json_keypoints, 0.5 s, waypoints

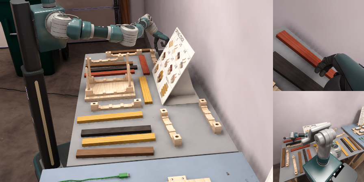R 717 -32 70, 0 1 -100, 95 -33 0, 47, tips 15 16 124, 24 78 125, 7 78 126, -9 40 66, -21 39 60. Base. Camera -305 -1749 796, 39 80 -46, 89 -45 -5
{"arm": {"points": [716.9, -33.0, 189.8, 685.0, -21.4, 69.9, 748.2, -43.1, 69.7], "thumb": [14.5, 16.0, 124.2], "index": [24.0, 77.9, 125.3], "middle": [6.6, 77.8, 125.6], "ring": [-9.5, 40.4, 66.4], "little": [-21.4, 39.4, 59.7]}, "base": [0.0, 0.0, 0.000]}

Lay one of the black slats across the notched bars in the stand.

{"arm": {"points": [724.4, -33.9, 176.0, 694.6, -21.4, 55.7, 756.7, -46.7, 56.4], "thumb": [14.6, 15.8, 124.2], "index": [24.0, 78.0, 125.3], "ring": [-9.5, 40.5, 66.4], "little": [-21.3, 39.4, 59.8]}, "base": [0.1, 0.0, 0.000]}
